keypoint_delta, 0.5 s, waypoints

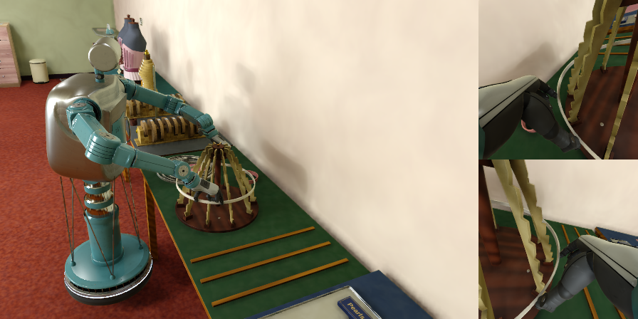R -86 807 1260, 3 94 34, 100 1 -10, 64, tips 16 -10 122, 15 96 126, 6 43 74. L -52 806 1614, -4 94 -33, -100 -1 9, 64, tips 15 9 122, 16 -96 126, 6 -43 75. Base. Camera 950, 2 44 90, 100 -4 0

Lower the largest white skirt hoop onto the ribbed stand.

R504562498506501500497500501t504502501i503495502m500501500 L502563492506501498497500499t504499500i503503501m500500500 B500500500
